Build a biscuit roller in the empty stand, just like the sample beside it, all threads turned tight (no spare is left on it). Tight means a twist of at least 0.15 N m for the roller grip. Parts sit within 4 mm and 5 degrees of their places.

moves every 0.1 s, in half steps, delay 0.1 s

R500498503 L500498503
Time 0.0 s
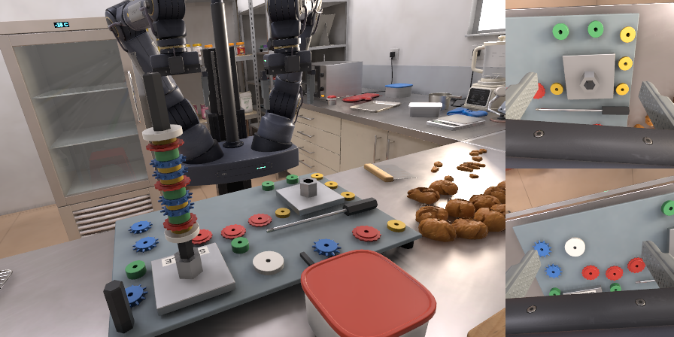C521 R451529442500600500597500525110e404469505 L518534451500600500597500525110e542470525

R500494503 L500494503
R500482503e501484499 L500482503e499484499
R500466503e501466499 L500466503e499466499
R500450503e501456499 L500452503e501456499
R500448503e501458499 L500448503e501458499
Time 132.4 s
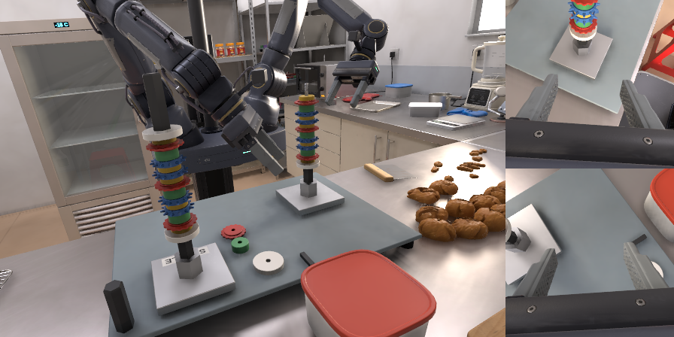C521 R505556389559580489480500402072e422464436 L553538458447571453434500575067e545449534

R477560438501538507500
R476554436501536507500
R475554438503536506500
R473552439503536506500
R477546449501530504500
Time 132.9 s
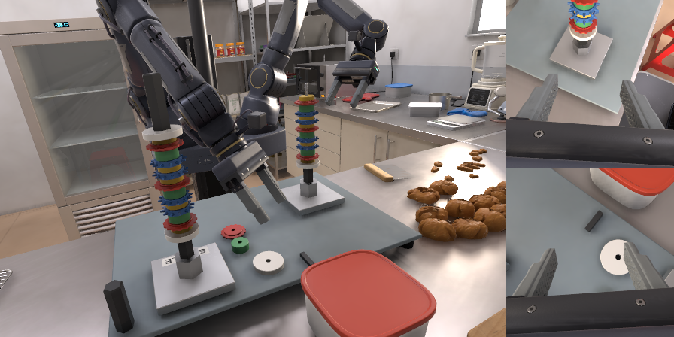C521 R499572373548583472449500414072e434471432 L553538459447571453434500575067e545449534

R483540466501522504500
R490540482
R497536494
R496522501
R499506504
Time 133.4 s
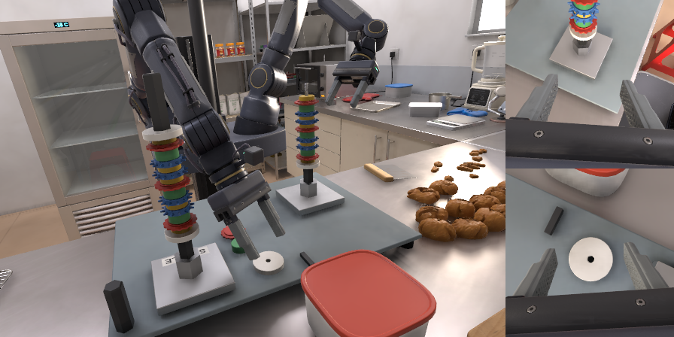C521 R497583366541585467438500422072e439478429 L553538458447571453434500575067e545449534

hold
R499498501
R497500500
R497508500
R499520501
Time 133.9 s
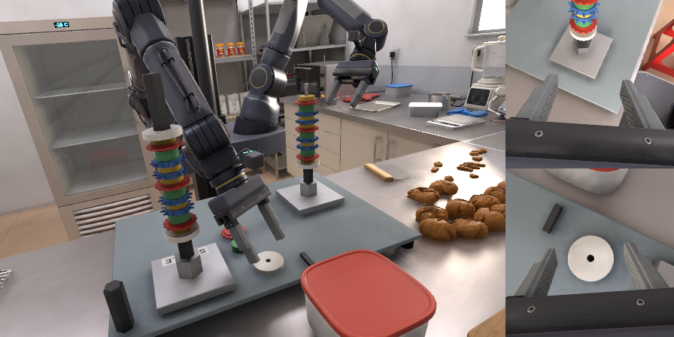C521 R497584366541585467438500422072e439478429 L553538459447571453434500575067e545449534

R499526501
R499528501
R499522501
R499514501
R499506501
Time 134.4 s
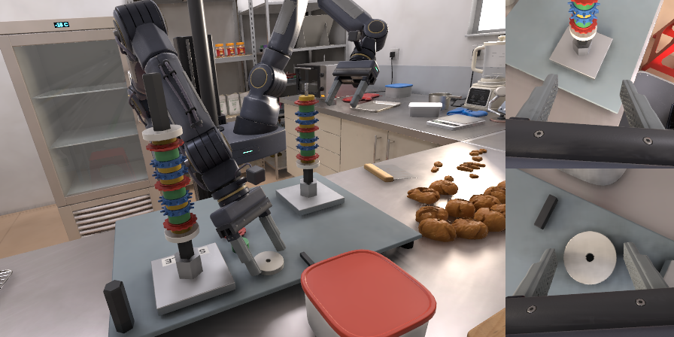C521 R497591366541585467438500421072e439482426 L553538458447571453434500575067e545449534

hold
hold
R499498501500502500472
hold
R499498501
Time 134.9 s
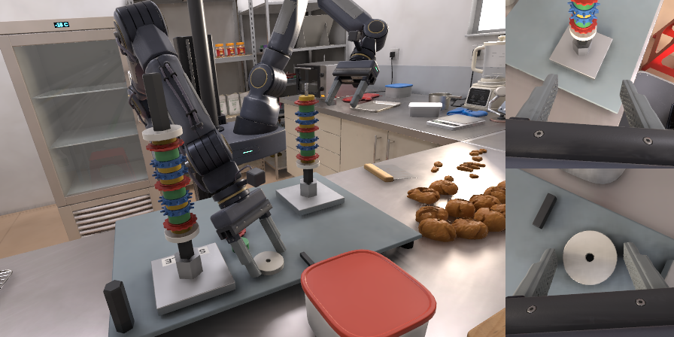C521 R497591366541585467437500422072e440482426 L553538459447571453434500575067e545449534

hold
hold
hold
R499494501
R499478501
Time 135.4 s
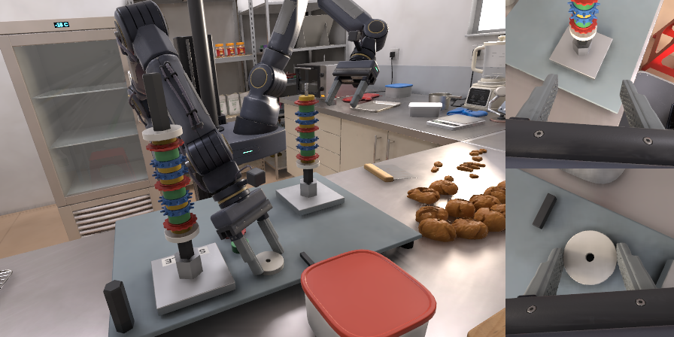C521 R497591366541585467437500422057e440482426 L553538459447571453434500575067e545449534

R497460503500498500500
R501444510500494500500e484468516
R507432518500488500500
R514418531500478500500
R524408544500470500500
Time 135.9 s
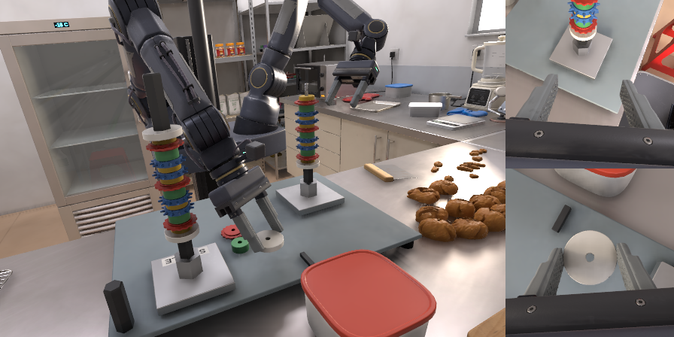C521 R498578368543585469442500418057e437475430 L553538459447571453434500575067e545449534

R527404552500466500500
R528406554500464500500
R528408554501462499500
R530408555501462499500
R530410555500464500500
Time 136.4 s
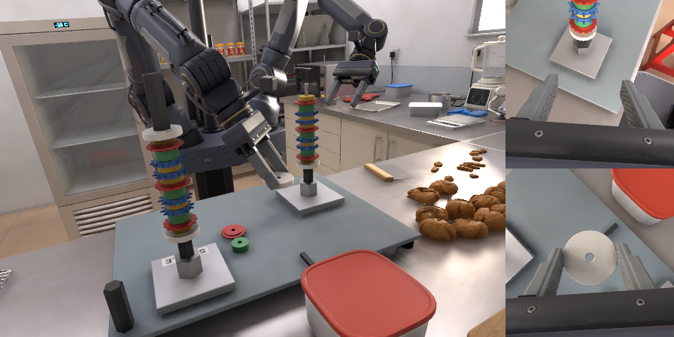C521 R507551383551585487475500403057e428462440 L553538458447571453434500575067e545449534

R534412557500464500500
R537414557500464500500
R538414558501462499500
R537414559501462499500
R537418559500462500500
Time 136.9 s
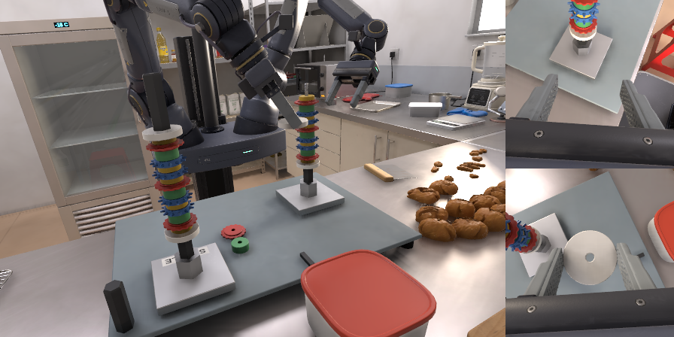C521 R516530397553585503506500400057e427458444 L553538459447571453434500575067e545449534

R534424562500464500500
R533432566500464500500e514504500
R527446572500462500500e513504499
R520468574501464499500e514502503
R514488576501468499500
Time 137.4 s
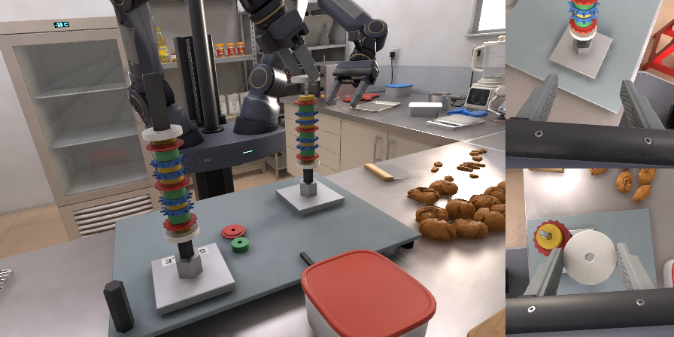C521 R525512416548585522542500409057e431457447 L553538459447571453434500575067e545449534

R509504571500476500500
R504514558500486500500
R501520541
R500514523
hold
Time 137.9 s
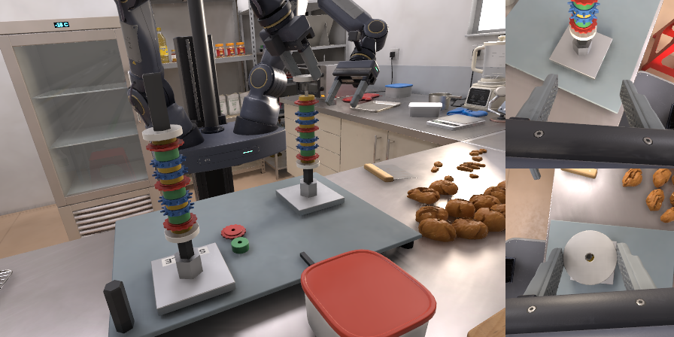C521 R527516429545585528552500415057e431456449 L553538459447571453434500575067e545449534

hold
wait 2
R497500500
R497502500
R496504501
R496506501
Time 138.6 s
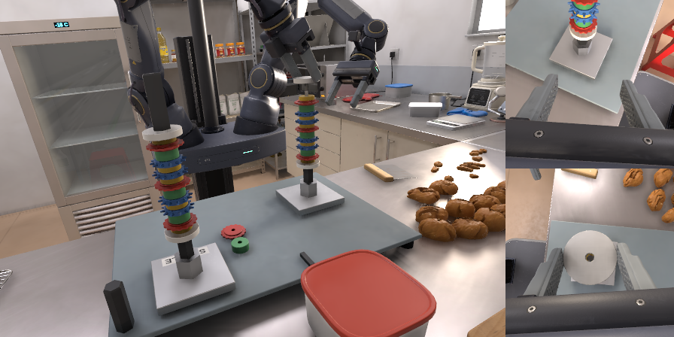C521 R527516429545585528552500415057e431456449 L553538459447571453434500575067e545449534

R497506500
R499508501
R497510503
R496508501
hold
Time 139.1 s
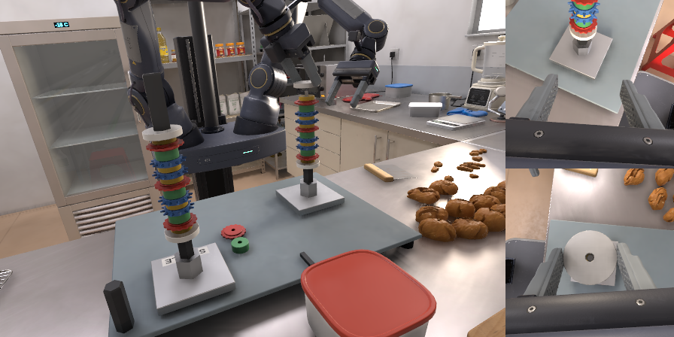C521 R527519429545585528552500415057e431456449 L553538459447571453434500575067e545449534

hold
hold
R499506501
R499514501
R497520503
R496518501500500500513
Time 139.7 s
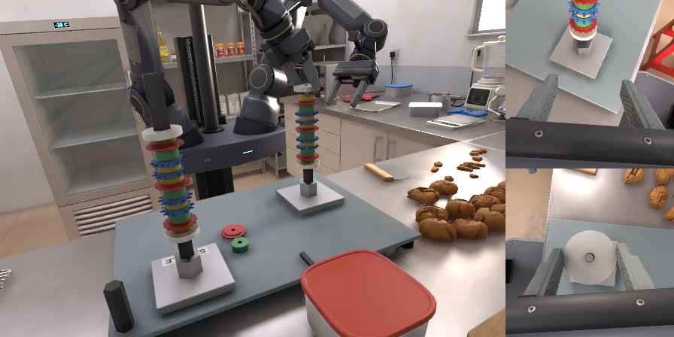C521 R527521429546585528552500415057e432456448 L553538459447571453434500575067e545449534

R496518501
hold
hold
R493496501
R479494493
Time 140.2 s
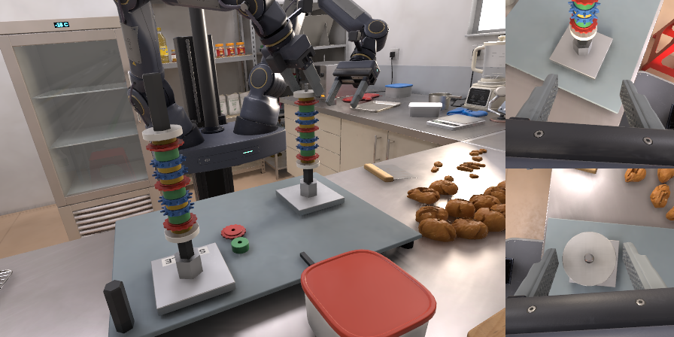C521 R527523429545585528552500415070e432457448 L553538458447571453434500575067e545449534

R462492479500500500474
R435490466500506500500
R415488460499514501500
R407486463497524503500
R404486466499532504500
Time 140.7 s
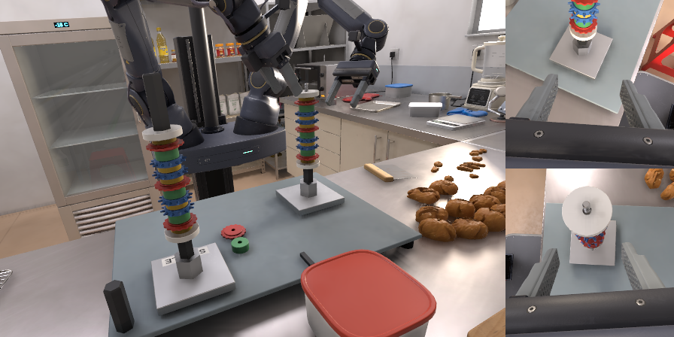C521 R512521421547585524546500411060e423454449 L553538458447571453434500575067e545449534

R402492465499534504500
R398502460499534504500
R400510456499528504500
R401514452499526504500
R402518451499522504500
